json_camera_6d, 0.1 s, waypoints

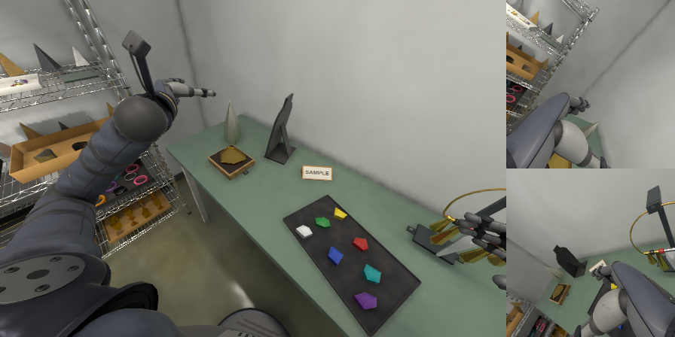R 355 118 255, -83 -14 54, 54 -46 70, 96, tips 15 -12 123, 21 106 124, 4 106 125, -13 107 122, -28 104 102. L -154 -213 447, 56 -41 72, 82 41 -40, 96, tips 15 12 123, 21 -106 124, 4 -106 125, -13 -107 122, -28 -104 102. Base. Camera 619, 0 -71 -70
{"right": {"position": [0.355, 0.118, 0.255], "rotation": [-0.153, -0.876, -0.458, 0.541, -0.462, 0.702], "gripper": 0.096, "thumb": [0.015, -0.012, 0.123], "index": [0.021, 0.106, 0.124], "middle": [0.004, 0.106, 0.125], "ring": [-0.013, 0.107, 0.122], "little": [-0.028, 0.104, 0.102]}, "left": {"position": [-0.154, -0.213, 0.447], "rotation": [0.132, -0.813, -0.567, 0.817, 0.413, -0.402], "gripper": 0.096, "thumb": [0.015, 0.012, 0.123], "index": [0.021, -0.106, 0.124], "middle": [0.004, -0.106, 0.125], "ring": [-0.013, -0.107, 0.122], "little": [-0.028, -0.104, 0.102]}, "base": [0.000, 0.000, 0.000]}

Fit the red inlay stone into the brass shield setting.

{"right": {"position": [0.355, 0.118, 0.256], "rotation": [-0.153, -0.876, -0.458, 0.541, -0.462, 0.702], "gripper": 0.096, "thumb": [0.015, -0.012, 0.123], "index": [0.021, 0.106, 0.124], "middle": [0.004, 0.106, 0.125], "ring": [-0.013, 0.107, 0.122], "little": [-0.028, 0.104, 0.102]}, "left": {"position": [-0.154, -0.213, 0.447], "rotation": [0.132, -0.813, -0.567, 0.817, 0.413, -0.402], "gripper": 0.096, "thumb": [0.015, 0.012, 0.123], "index": [0.021, -0.106, 0.124], "middle": [0.004, -0.106, 0.125], "ring": [-0.013, -0.107, 0.122], "little": [-0.028, -0.104, 0.102]}, "base": [0.007, 0.000, -0.118]}
